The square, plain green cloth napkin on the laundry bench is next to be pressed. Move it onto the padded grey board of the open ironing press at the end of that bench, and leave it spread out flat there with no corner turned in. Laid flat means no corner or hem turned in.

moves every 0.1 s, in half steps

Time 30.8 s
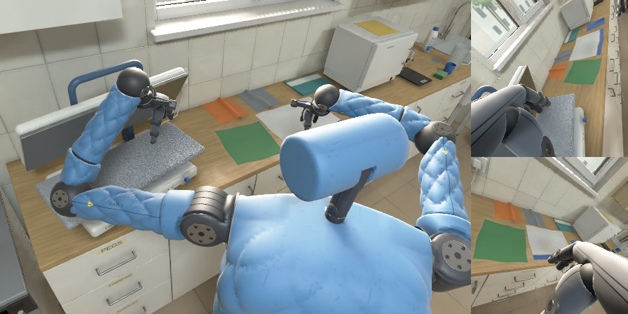C542 R580670486500600500516500599096t517487622i529606624m506607625r482607621e643621419 L462649444500600500484500401096t517513622i529394623m506393625r482393621e422655379

R502498498 L502496498
hold
L503498497
L504500499500500498500
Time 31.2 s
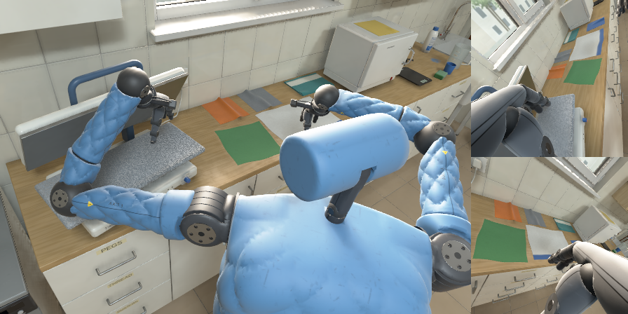C542 R580670487500600500516500599096t517487622i529606624m506607625r482607621e643622419 L462649444500600500484500401096t517513622i529394623m506393625r482393621e422655379

R503496495 L503502503499498496500
L503504505499498496500e501508504
L504506507501498494500e504512507
L505506511501496494500e504512509
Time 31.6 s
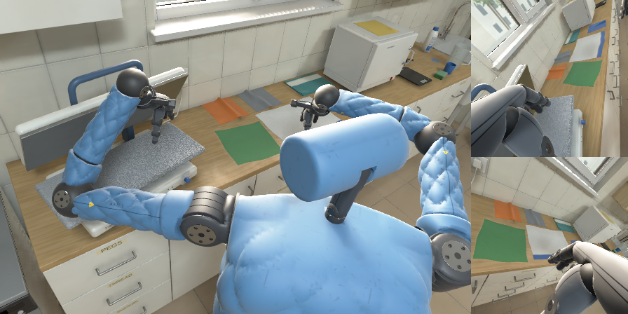C542 R580670486500600500516500599096t517487622i529606624m506607625r482607621e643621419 L462651447505600499486500401096t517513622i529394623m506393625r482393621e422657380

L507508513498496492500e505508511
L509510514498496490500e505512511
L510512518498496490500e505514513
L513514520498496490500e505514513
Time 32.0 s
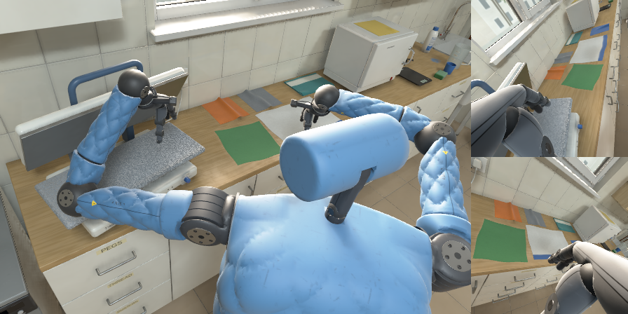C542 R580670486500600500516500599096t517487622i529606624m506607625r482607621e643621419 L464654451512599497489499401096t517513622i529394623m506393625r482393621e423659383

L515516523498496490500e508516519
L518516527497496488500e508516519
L521514528497496488500e509514521
L525518529497498488500e512516526
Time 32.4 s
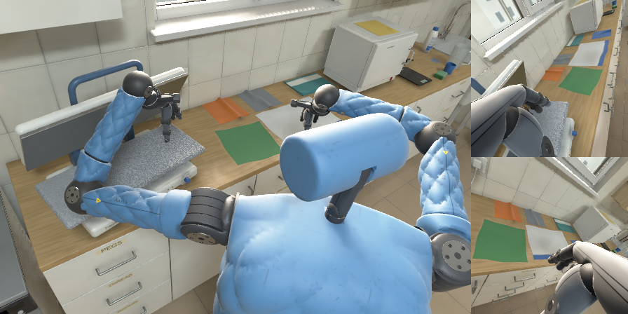C542 R580670486500600500516500599096t517487622i529606624m506607625r482607621e643621419 L468658458520598495491497400096t517513622i529394623m506393625r482393621e425662387

L530516532497498488500e515516531
L534516533498498490500e515514531
L538516534498498490500e515510531
L543516536498498492500e518508537
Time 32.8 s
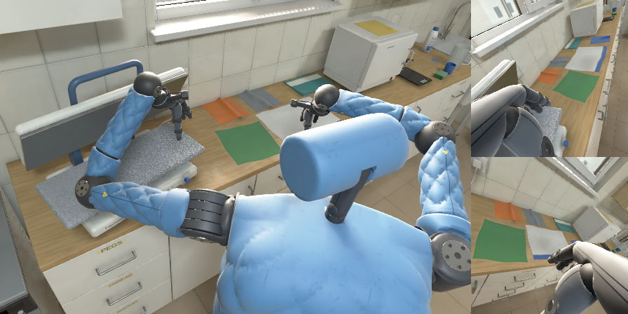C542 R580670486500600500516500599096t517487622i529606624m506607625r482607621e643621419 L476662466528596493492495400096t517513622i529394623m506393625r482393621e428665394

L545514537498498492500e521506540
L549512536499500494500e521502540
L553510535497500497500e522498542
L555508535e524494544
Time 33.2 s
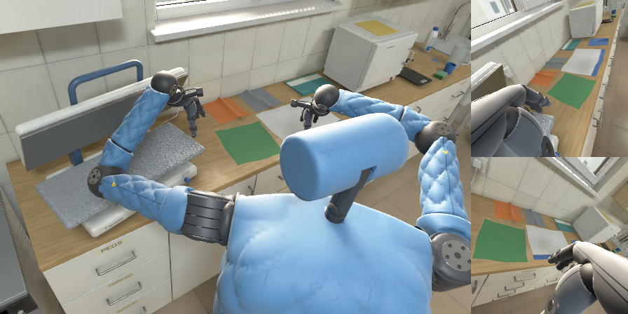C542 R580670486500600500516500599096t517487622i529606624m506607625r482607621e643621419 L487665475531595490492492401096t517513622i529394623m506393625r482393621e433665403

L555506535500502498500e524492542
L556506532500502500500e523488540
L556504531501500504500e526482541
L556502529501500504500e525478539
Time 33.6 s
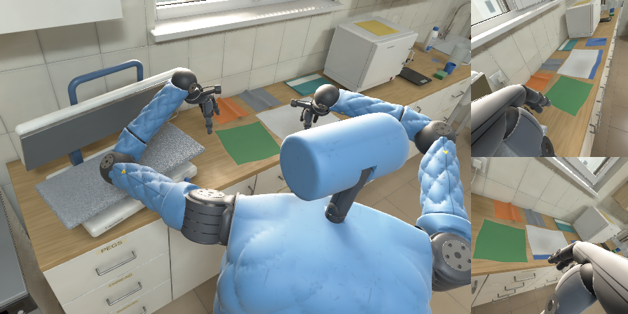C542 R580670486500600500516500599096t517487622i529606624m506607625r482607621e643621419 L499667483530595489491492401096t517513622i529394623m506393625r482393621e438662412

L554500529503500505500e525476538
L549498528504500507500e524472536
L544496525504500509500e526466535
L540496524507498511500e523466530
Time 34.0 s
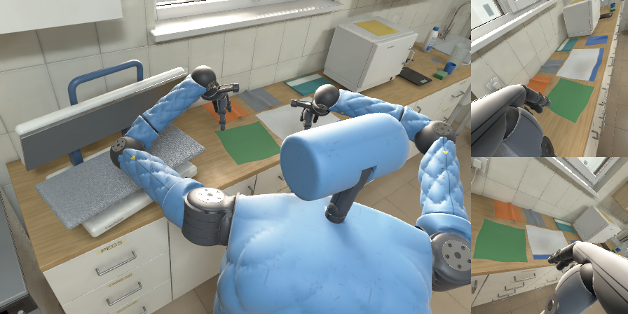C542 R580670486500600500516500599096t517487622i529606624m506607625r482607621e643621419 L509668489523597491492493401096t517513622i529394623m506393625r482393621e444655420

L536496523507498511500e522468526
L531494522507498511500e524464525
R502498498 L525492521507498513500e524462523
L521490520509496512500e518462516
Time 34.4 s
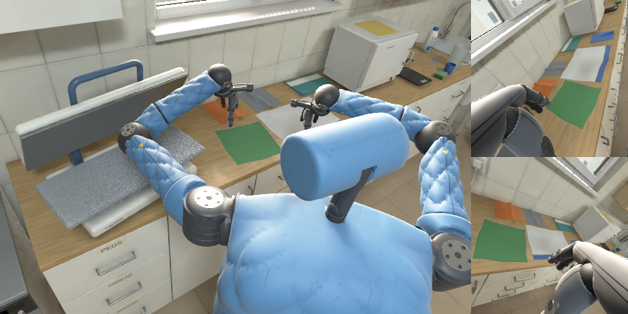C542 R580670486500600500516500599096t517487622i529606624m506607625r482607621e643621419 L515667495514599496494497400096t517513622i529394623m506393625r482393621e448647425

L517490519509496512500e518464515
L510488518509496512500e517462513
L508490517507496513500e517466513
L503486516508496510500e517472513
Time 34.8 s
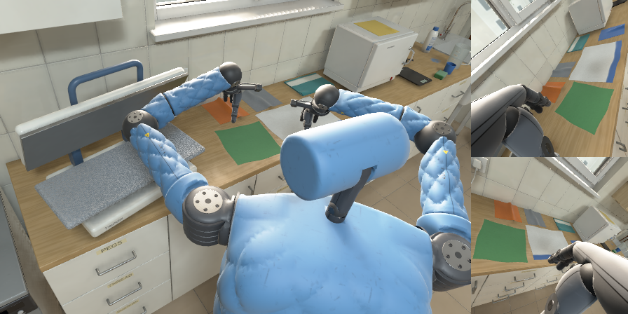C542 R580670486500600500516500599096t517487622i529606624m506607625r482607621e643621419 L516666500505600502497502400096t517513622i529394623m506393625r482393621e452639428

Re498502500 L501488514508496510500e514474507
L501486514508496508500e511470504
L498488511506496509500e513474505
L498486509506496507500e511478504
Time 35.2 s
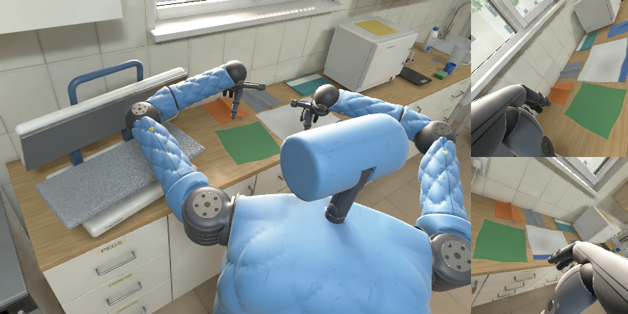C542 R580670487500600500516500599096t517487622i529606623m506607625r482607621e643621419 L516663504498600508500508400096t517513622i529394623m506393625r482393621e454633428

L497490507505496505500e509486504
L499492504503498505500e509488504
L500494502503500503500
L500494500502500502500
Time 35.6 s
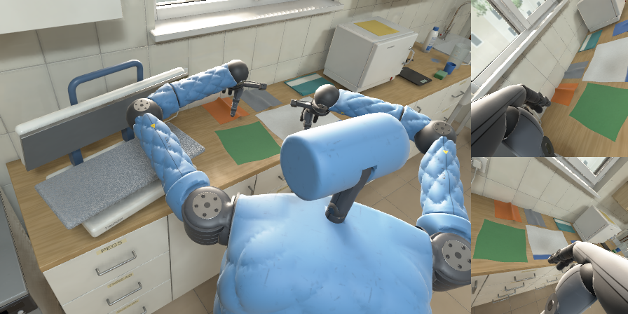C542 R580670486500600500516500599096t517487622i529606623m506607625r482607621e643621419 L515662505495599510501510401096t517513622i529394623m506393625r482393621e455630429

hold
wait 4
L505494495
L505494493
hold
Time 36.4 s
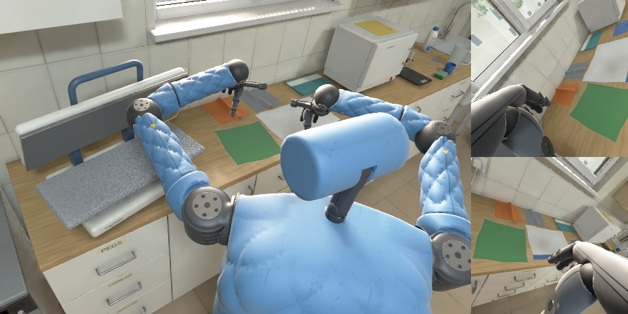C542 R580670487500600500516500599096t517487622i529606623m506607625r482607621e643621419 L515662505495599510501510401096t517513622i529394623m506393625r482393621e455630429

hold
hold
R502500498 L502498498
R502506498e498514502 L502504498e506518507
R503516497e501524504 L503514497e507538511
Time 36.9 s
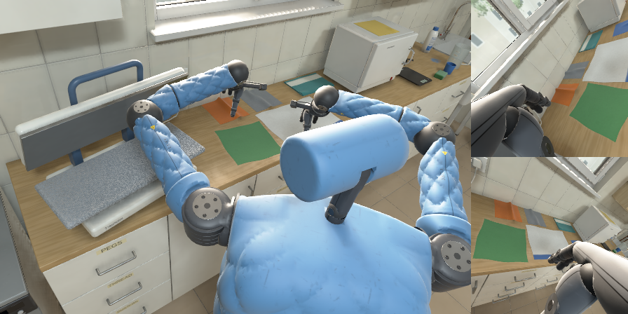C542 R580672486500600500516500599096t517487622i529606623m506607625r482607621e643622419 L515663505495599510501510401096t517513622i529394623m506393625r482393621e455631429

R503524497e501532504 L502526498e507550511
R502530498e501538506 L502532498e505556511
R501540496e500544508 L502540498e505562513
R502544498e502544508 L503544497e505562511
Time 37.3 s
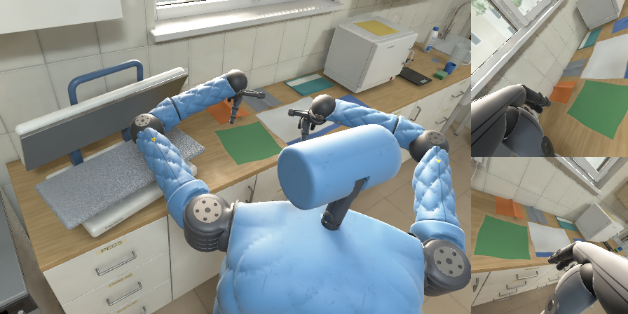C542 R580680487500600500516500599096t517487622i529606623m506607625r482607621e643630420 L515672505495599510501510401096t517513622i529394623m506393625r482393621e455643431

R503542497e502542508 L503542495e505558511
R503532497e501536506 L502530498e504546509
R502534498e501540506 L502534498e505550511
R502540498e502546508 L502542498e505558511
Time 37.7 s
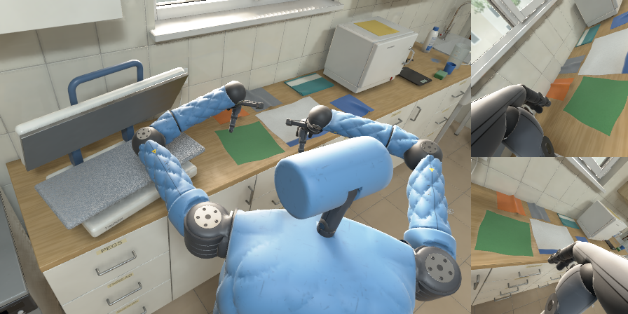C542 R580689487500600500516500599096t517487622i529606623m506607625r482607621e644638421 L515681505495599510501510401096t517513622i529394623m506393625r482393621e455655432

R502542498e502548510 L502542498e505558511
R502538498e502544510 L502536498e505552511
R501538496e502542510 L502536498e505550511
R501536496e502542510 L503538495e505550511
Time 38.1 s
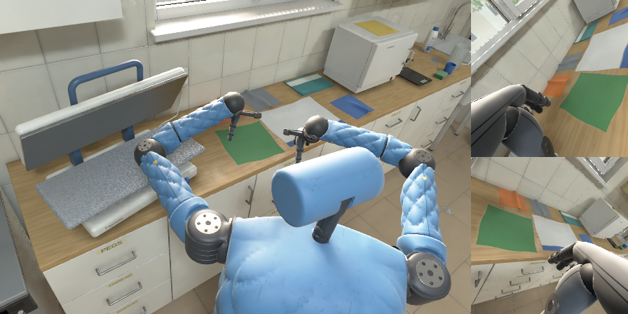C542 R580699487500600500516500599096t517487622i529606623m506607625r482607621e645648423 L515690505495599510501510401096t517513622i529394623m506393625r482393621e455668434

R502534498e502542510 L503536497498500500500e505548511
R502538498e502544510 L502536498e505550511
R503538497e502542510 L502536498e505552511
R503534497e502540510 L502534498e505550511
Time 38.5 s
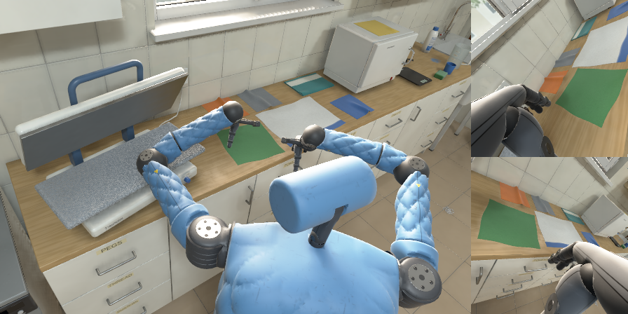C542 R580708487500600500516500599096t517487622i529606623m506607625r482607621e646657425 L515699506495599509501509400096t517513622i529394623m506393625r482393621e455679436

R502534498e502540510 L501534496e503548512
R502538498498500500500e503544512 L502538498e503552512
R502540498e505546511 L502540498e505554513
R502536498e505544511 L502536498e505552513
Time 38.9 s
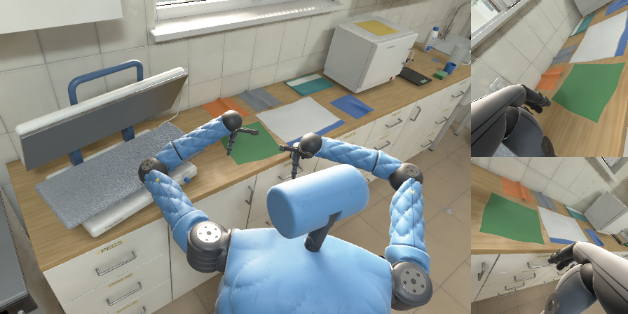C542 R580717487500600499516501599096t517487622i529606623m506607625r482607621e647666427 L515708506495599509501509400096t517513622i529394623m506393625r482393621e455690438

R502534498e505544511 L502534498e503550514
R502538498e505546513 L502538498e503554514
R502540498e505548513 L502540498e505556513
R502536498e505542513 L502536498e505552513
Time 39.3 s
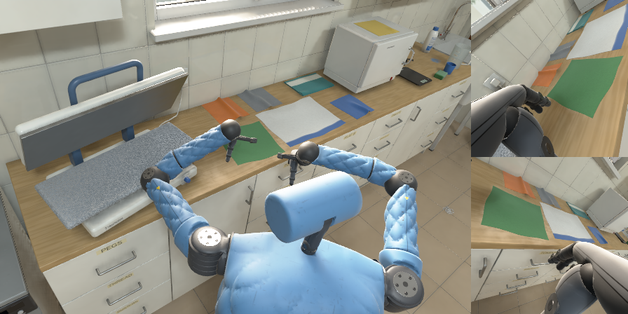C542 R580726487500600499516501599096t517487622i529606623m506607625r482607621e648676430 L515717506495599509501509400096t517513622i529394623m506393625r482393621e455702440

R501536496e505542513 L501534496e505552513
R503536495e505542513 L501532496e505552513
R502532498e505538513 L502530498e505548515
R501530496e503540514 L503530495e506552517
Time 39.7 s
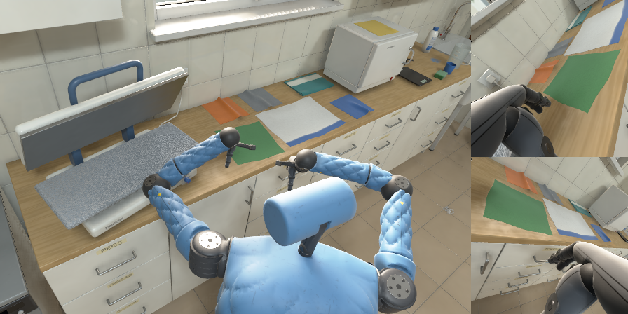C542 R580734487500600499516501599096t517487622i529606623m506607625r482607621e649684432 L515725505495599510501510400096t517513622i529394623m506393625r482393621e455713443

R501526496502500500500e505542515 L501528496e508554519
R501518496e503534512 L501518496e510544516
R501510496e502520508 L503508495502500502500e508532510
L503500495e508518507
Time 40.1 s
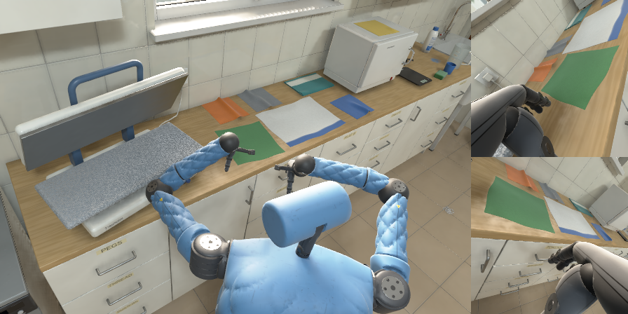C542 R580738486500600500516500599096t517487622i529606623m506607625r482607621e650690434 L515729505495599511501511401096t517513622i529394623m506393625r482393621e456722446

Le505510503
hold
R502500498
hold
R502498500
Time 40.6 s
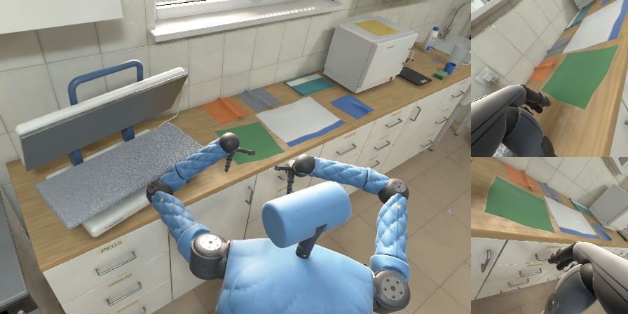C542 R580738486500600500516500599096t517487622i529606623m506607625r482607621e650690434 L515729505494599510501511401096t517513622i529394623m506393625r482393621e457723446

R502502510506494501500 L504502499500498500500
R503506524513488501500 L511506504
R506510538515482505500 L516510507500496500500
R506512546520478506500 L518512508502494500500
